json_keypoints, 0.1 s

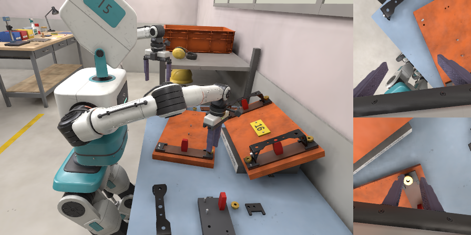R 532 -61 945, 0 0 -100, -66 -75 0, 40. L 270 330 1109, 0 0 -100, 87 -50 0, 128. Base. Camera 328 -824 1497, 5 88 -47, 100 -3 4
{"right": {"points": [532.1, -60.9, 1065.0, 551.6, -38.4, 945.0, 512.0, -83.5, 945.1]}, "left": {"points": [270.1, 330.9, 1229.4, 334.5, 293.4, 1109.7, 206.4, 367.6, 1109.1]}, "base": [0.0, 0.0, 0.000]}

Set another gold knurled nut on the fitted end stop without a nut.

{"right": {"points": [540.7, -105.8, 1077.0, 558.3, -78.2, 957.0, 522.6, -133.7, 957.1]}, "left": {"points": [270.4, 330.7, 1229.6, 334.7, 293.1, 1109.9, 206.7, 367.3, 1109.3]}, "base": [-0.2, 0.0, 0.000]}
